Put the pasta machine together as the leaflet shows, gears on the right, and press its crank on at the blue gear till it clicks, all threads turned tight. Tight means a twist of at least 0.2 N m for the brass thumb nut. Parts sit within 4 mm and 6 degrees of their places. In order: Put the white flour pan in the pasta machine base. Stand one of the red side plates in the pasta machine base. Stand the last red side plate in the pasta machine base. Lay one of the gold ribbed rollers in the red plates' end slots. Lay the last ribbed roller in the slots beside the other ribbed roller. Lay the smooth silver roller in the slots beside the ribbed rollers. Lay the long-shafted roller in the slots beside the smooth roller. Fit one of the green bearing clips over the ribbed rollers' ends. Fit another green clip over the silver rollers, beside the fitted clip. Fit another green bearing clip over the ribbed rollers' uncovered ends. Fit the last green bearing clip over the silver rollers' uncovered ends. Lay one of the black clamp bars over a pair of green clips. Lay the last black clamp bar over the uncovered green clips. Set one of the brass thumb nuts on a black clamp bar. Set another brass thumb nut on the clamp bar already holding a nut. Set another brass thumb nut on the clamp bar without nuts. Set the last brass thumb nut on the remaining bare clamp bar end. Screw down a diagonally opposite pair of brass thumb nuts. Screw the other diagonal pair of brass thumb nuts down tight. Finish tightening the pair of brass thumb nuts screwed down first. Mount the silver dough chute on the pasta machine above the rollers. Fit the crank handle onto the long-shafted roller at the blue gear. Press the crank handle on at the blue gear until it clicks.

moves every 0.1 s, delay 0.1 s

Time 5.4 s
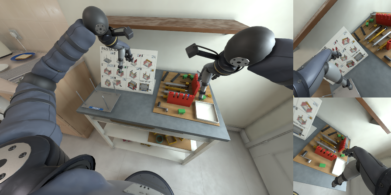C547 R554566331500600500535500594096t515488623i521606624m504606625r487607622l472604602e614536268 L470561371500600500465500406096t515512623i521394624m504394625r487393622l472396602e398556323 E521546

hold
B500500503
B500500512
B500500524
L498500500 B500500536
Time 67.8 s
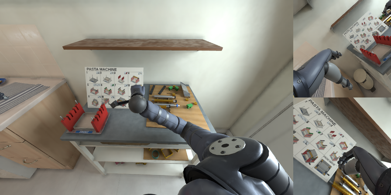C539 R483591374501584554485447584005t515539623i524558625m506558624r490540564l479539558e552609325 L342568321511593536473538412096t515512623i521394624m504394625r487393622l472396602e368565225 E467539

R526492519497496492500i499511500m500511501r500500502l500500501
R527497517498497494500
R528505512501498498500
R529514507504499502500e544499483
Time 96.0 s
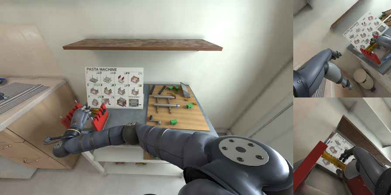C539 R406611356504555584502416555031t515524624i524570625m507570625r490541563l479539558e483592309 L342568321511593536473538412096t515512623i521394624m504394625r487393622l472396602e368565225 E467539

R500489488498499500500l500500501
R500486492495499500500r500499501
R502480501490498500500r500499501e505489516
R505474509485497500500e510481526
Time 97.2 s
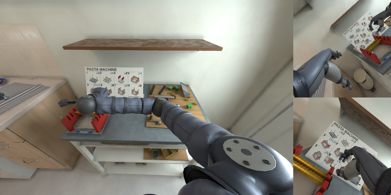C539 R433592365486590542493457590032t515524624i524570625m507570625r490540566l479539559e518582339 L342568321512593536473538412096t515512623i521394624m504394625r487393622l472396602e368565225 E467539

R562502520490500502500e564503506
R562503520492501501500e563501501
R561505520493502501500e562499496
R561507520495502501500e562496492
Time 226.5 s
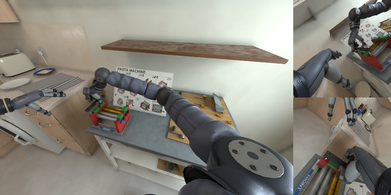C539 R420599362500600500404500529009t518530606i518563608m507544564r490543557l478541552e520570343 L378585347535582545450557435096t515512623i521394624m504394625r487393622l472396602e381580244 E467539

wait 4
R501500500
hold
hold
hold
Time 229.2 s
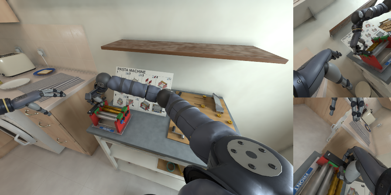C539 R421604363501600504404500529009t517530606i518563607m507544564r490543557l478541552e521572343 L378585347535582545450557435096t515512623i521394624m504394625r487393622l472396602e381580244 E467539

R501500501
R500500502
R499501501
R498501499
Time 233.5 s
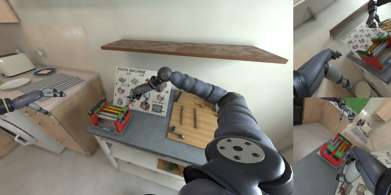C539 R488594357484598494402485513017t517524606i517569607m506544574r490540566l478539559e588569331 L378585347535582545450557435096t515512623i521394624m504394625r487393622l472396602e380580244 E467539

R565502501501500499500
R565503504501501498500
R564505508501502498500e527457461
R562507512501504497500
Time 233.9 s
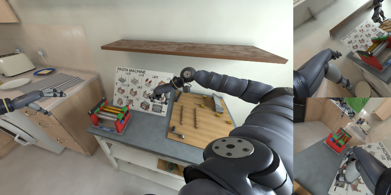C539 R517594358485599496402486513017t517524606i517569607m506544574r490540566l478539559e608551313 L378585347535582545450557435096t515512623i521394624m504394625r487393622l472396602e380580244 E467539

R560510518501505496500
R558513523501506496500
R553516529501507496500
R547519534501507495500
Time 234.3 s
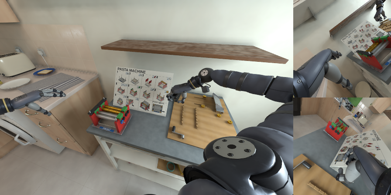C539 R543599367489599499403490521017t517524606i517569607m506544574r490540566l478539559e614540301 L378585347535582545450557435096t515512623i521394624m504394625r487393622l472396602e380580244 E467539

R538523541500508495500
R531527547500509496500
R523529552500509497500
R517530554500509496500
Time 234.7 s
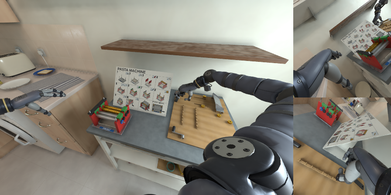C539 R560611389495600500406495535017t517524606i517569607m506544574r490540566l478539559e610549310 L378585347535582545450557435096t515512623i521394624m504394625r487393622l472396602e380580244 E467539

R512530555500509497500
R509529553501509497500
R506525547501508497500
R503520539501506498500
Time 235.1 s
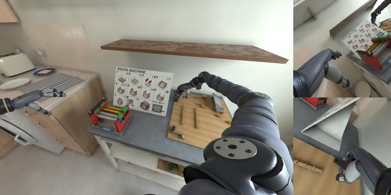C539 R565622408498600500411498545017t517524606i517569607m506544574r490540566l478539559e601562322 L378585347535582545450557435096t515512623i521394624m504394625r487393622l472396602e380580244 E467539

R501515528500505498500
R500510518
R500504509
R499501503
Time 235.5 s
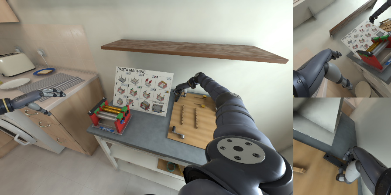C539 R566628419500600499413500550017t517524606i517569607m506544574r490540566l478539559e587570332 L378585347535582545450557435096t515512623i521394624m504394625r487393622l472396602e380580244 E467539

R499500501501501500500
hold
hold
hold
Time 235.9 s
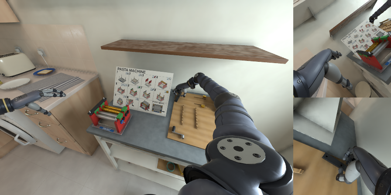C539 R566628420500600500414500551017t517524606i517569607m506544574r490540566l478539559e586570333 L378585347535582545450557435096t515512623i521394624m504394625r487393622l472396602e380580244 E467539

hold
R500504499
R500509499
R499512500
R499511500
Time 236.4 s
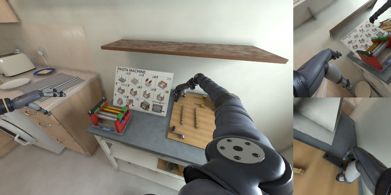C539 R566630420500600500414500551017t517524606i517569607m506544574r490540566l478539559e585571333 L378585347535582545450557435096t515512623i521394624m504394625r487393622l472396602e380580244 E467539

R500507500
hold
hold
R500501500t500504500i500497501
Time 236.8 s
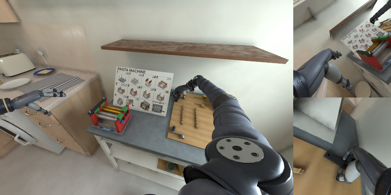C539 R566633420500600500414500551017t517524606i517569607m506544574r490540566l478539559e584573333 L378585347535582545450557435096t515512623i521394624m504394625r487393622l472396602e381580244 E467539

Rt500505500i500496501
Ri500496500
Ri500495500
Rt500502500
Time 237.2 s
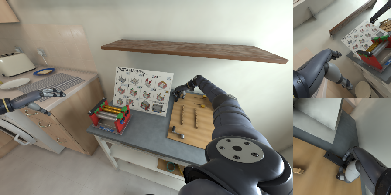C539 R566633420500600500414500551012t517528606i517566607m506544574r490540566l478539559e584573333 L378585347535582545450557435096t515512623i521394624m504394625r487393622l472396602e381580244 E467539

Rt500501500i500500501
Rt500500499i500499499
Rt500501499i500497499m500500497r500500497l501501497
hold
Rt501503499i501496499m500500497r500500497
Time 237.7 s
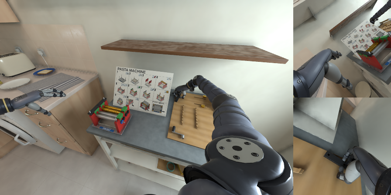C539 R566633420500600500414500551009t517529606i518563607m506544572r490540564l479539558e584573333 L378585347535582545450557435096t515512623i521394624m504394625r487393622l472396602e380580244 E467539

Rm500500497r500500497l500500498
Rt500503499m500500497l500500498
Ri500496499m500500497r500500497l500501498
R500499500m500500497l501501498
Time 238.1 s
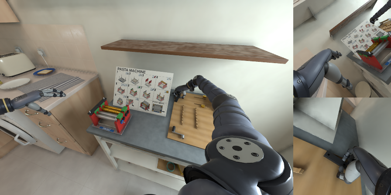C539 R566633420500600500414500551009t518530606i518563607m506544568r490540560l479540555e584573333 L378585347535582545450557435096t515512623i521394624m504394625r487393622l472396602e380580244 E467539

R500494500
R500486499m500501498r500501498l500501498
R499477495501499500500
R498471489
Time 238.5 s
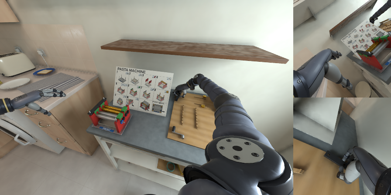C539 R566629419500600500414500551009t518530606i518563608m506544565r490541558l479541553e586571332 L378585347535582545450557435096t515512623i521394624m504394625r487393622l472396602e380580244 E467539

R497468476503497499500r500501499
R494467464504495499500
R490467453505493499500
R487468446505492499500
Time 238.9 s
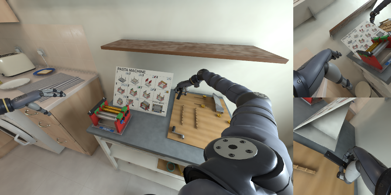C539 R564615408502600505411499546009t518530606i518563608m506545565r490542557l478542552e600563322 L378585347535582545450557435096t515512623i521394624m504394625r487393622l472396602e380580244 E467539

R483470442504492500500e529453459
R480472442504492500500e521460461
R476474445503492500500
R471476448502491499500
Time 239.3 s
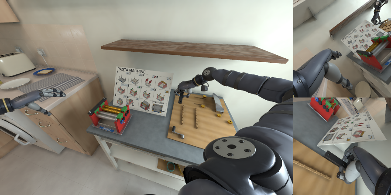C539 R556603383502599513406498535009t518530606i518563608m506545565r490542557l478542552e613543305 L378585347535582545450557435096t515512623i521394624m504394625r487393622l472396602e380580244 E467539

R463477453500492499500
R456479457498492500500
R450482464497493500500
R445485470497494500500
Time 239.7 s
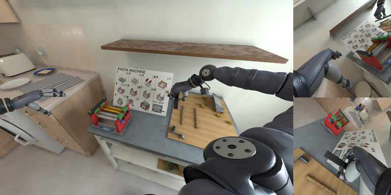C539 R539593363502599513403499523009t518530606i518563608m506545565r490542557l478542552e616535297 L378585347535582545450557435096t515512623i521394624m504394625r487393622l472396602e380580244 E467539

R441490476497496501500
R439493481497497501500
R437495485498499502500
R436497489499501503500e453566553
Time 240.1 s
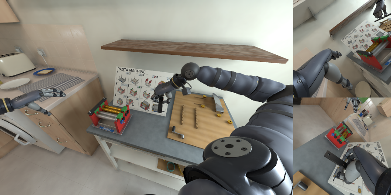C539 R513589353501600509402500517009t518530606i518563608m506545565r490542557l478542552e610548311 L378585347535582545450557435096t515512623i521394624m504394625r487393622l472396602e380580244 E467539

R436500491499502503500e442555548
R435502493499503502500e435542542
R436508496498504501500
R439513499497505500500
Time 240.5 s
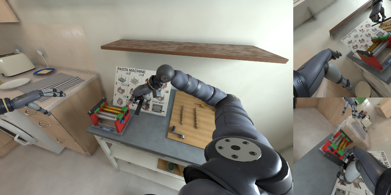C539 R485590350498600507402497521009t518530606i518563608m506545565r490542557l478542552e586572332 L378585347534582545450557435096t515512623i521394624m504394625r487393622l472396602e380580244 E467539

R448517501496505500500
R458518502496504500500
R471515502497503500500
R481510502498502500500
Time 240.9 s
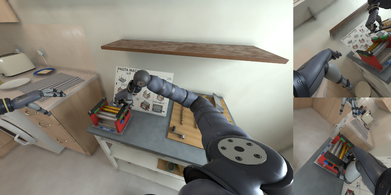C539 R464597350500600501404499528009t518530606i518563608m506545565r490542557l478542552e562581340 L378585347535582545450557435096t515512623i521394624m504394625r487393622l472396602e381580244 E467539

R491506501
hold
hold
hold
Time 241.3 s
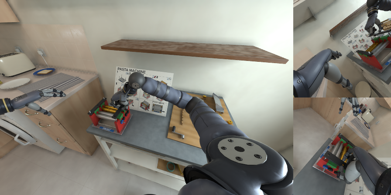C539 R460599351500600500404500529009t518530606i518563608m506545565r490542557l478542552e557583341 L378585347535582545450557435096t515512623i521394624m504394625r487393622l472396602e380580244 E467539

hold
hold
R500500500499500498500
R500500500499500496500
R499500501499499494500
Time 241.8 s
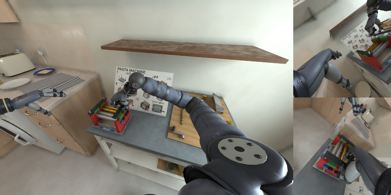C539 R460599351501600500404501529009t518530606i518563608m506545565r490542557l478542552e556583341 L378585347535582545450557435096t515512623i521394624m504394625r487393622l472396602e380580244 E467539

R499500501499499494500
R499500500499500495500
R500500500499500495500
R500500500
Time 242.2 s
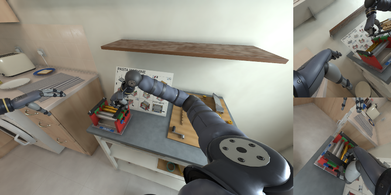C539 R461599351509600498405509528009t518530606i518563608m506545565r490542557l478542552e553581342 L378585347535582545450557435096t515512623i521394624m504394625r487393622l472396602e381580244 E467539

hold
R500499500
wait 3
R500502500
R500505500
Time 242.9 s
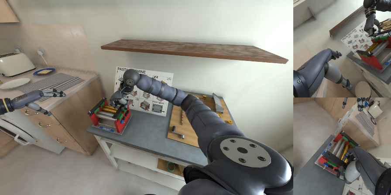C539 R461599351511599498405512528009t518530606i518563608m506545565r490542557l478542552e551580343 L378585347535582545450557435096t515512623i521394624m504394625r487393622l472396602e380580244 E467539

R500506500
R500505500
hold
hold
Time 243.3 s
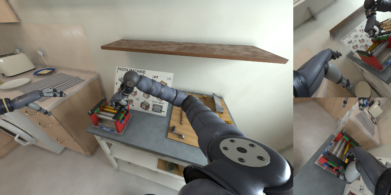C539 R460601351511599498405512528009t518530606i518563608m506545565r490542557l478542552e551581342 L378585347535582545450557435096t515512623i521394624m504394625r487393622l472396602e380580244 E467539

hold
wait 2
R501503500
R501506500499500499500
R500506500
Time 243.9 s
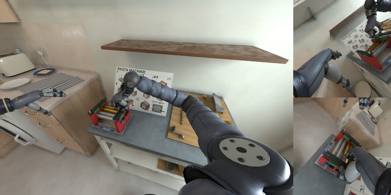C539 R461602351512599497405512528009t518530606i518563608m506545565r490542557l478542552e552582342 L378585347535582545450557435096t515512623i521394624m504394625r487393622l472396602e380580244 E467539

R500505499
R501503499
R501501500
R500501501
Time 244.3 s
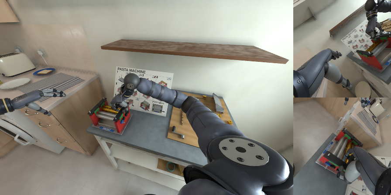C539 R461604351512599497405513528009t518530606i518563608m506545565r490542557l478542552e552582342 L378585347535582545450557435096t515512623i521394624m504394625r487393622l472396602e381580244 E467539

Ri501495498
R499500500
R498500500
R499500499
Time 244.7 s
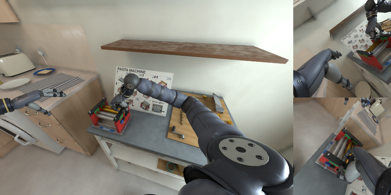C539 R461604351512599497405513528009t518530606i518563608m506545565r490542557l478542552e552583342 L378585347535582545450557435096t515512623i521394624m504394625r487393622l472396602e380580244 E467539

R500500498
R501500499
R502501500
R501502500
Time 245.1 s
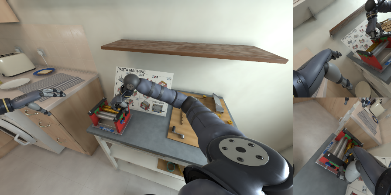C539 R461605351512599497405513528009t518530606i518563608m506545565r490542557l478542552e552583342 L378585347535582545450557435096t515512623i521394624m504394625r487393622l472396602e380580244 E467539

R500502500
hold
R500501500
hold
Rt499502499
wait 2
R500500500t500501500i501498499
R500500500499500501500t501500500i500499500
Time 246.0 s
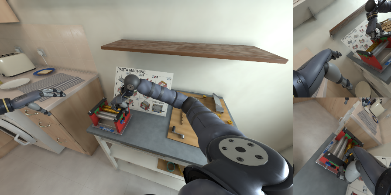C539 R461605351512599497405513528009t518530606i518563608m506545565r490542557l478542552e552583341 L378585347535582545450557435096t515512623i521394624m504394625r487393622l472396602e380580244 E467539

R500500500500500500500t500498500i500502500
Rt499497500i499503500
R500499500t499495501i499504500
Rt500497500i500504500m500499503r500500502l500499502
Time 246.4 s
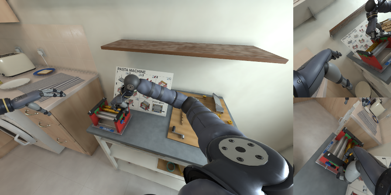C539 R461605351512599497405513528013t517528607i518565608m506545565r490542557l478542552e552583341 L378585347535582545450557435096t515512623i521394624m504394625r487393622l472396602e380580244 E467539

Ri500502500m500499505r500499504
Ri500501500m500500506l501498503
Rm500500505r500497504l501498503
Rm500500504r500498503l500499502
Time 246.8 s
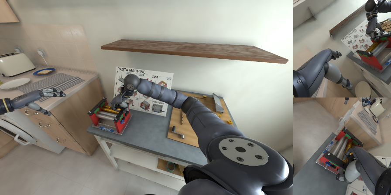C539 R461605351512599497405513528016t517525606i517568608m506544571r490541561l479540555e552583341 L378585347535582545450557435096t515512623i521394624m504394625r487393622l472396602e380580244 E467539

R500499500r500499503l500500502
R499494500l500500502
R498488500m500500501
R498484500r500501501l500500502
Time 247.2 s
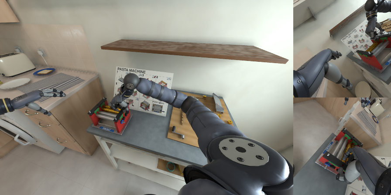C539 R460603351512599497405513528016t518525606i517568608m506544574r490539564l479539558e552583342 L378585347535582545450557435096t515512623i521394624m504394625r487393622l472396602e380580244 E467539

R499485500
R500491500r500501501
hold
hold
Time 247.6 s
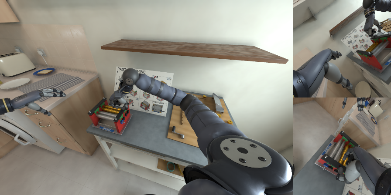C539 R460598351512599497405513528016t518525606i517568608m506544574r491540566l478539559e550580343 L378585347535582545450557435096t515512623i521394624m504394625r487393622l472396602e380580244 E467539

hold
R500500499t500499501i500501502m500500501
Rt500494509i499509511m499501512
Rt500481517i501522517m499509532
Rt500471515i504529513m499537546
Rt499471506i505522504m501559535
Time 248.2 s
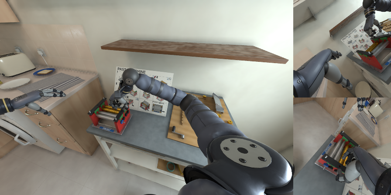C539 R460598351512599497405513528031t518517617i517581621m505544591r491540566l478539559e550580343 L378585347535582545450557435096t515512623i521394624m504394625r487393622l472396602e380580244 E467539

Rt498482500m501543516
Rt498492498i503506498m501527501
Ri503504499
hold
